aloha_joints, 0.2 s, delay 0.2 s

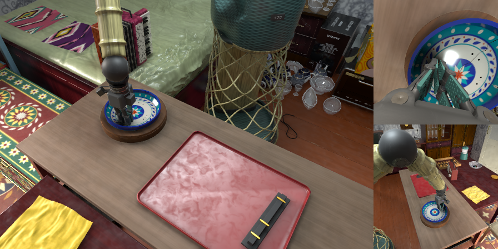R joints 157 50 -24 110 -56 -37 -58, 524 -658 54, -1 -1 -100, -86 51 0, 5. Torso joints 611. Camera 1304 -523 829, -68 9 -73, 12 99 1
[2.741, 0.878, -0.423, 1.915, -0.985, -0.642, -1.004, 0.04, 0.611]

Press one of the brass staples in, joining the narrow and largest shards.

[2.743, 0.878, -0.424, 1.916, -0.983, -0.643, -1.005, 0.22, 0.611]
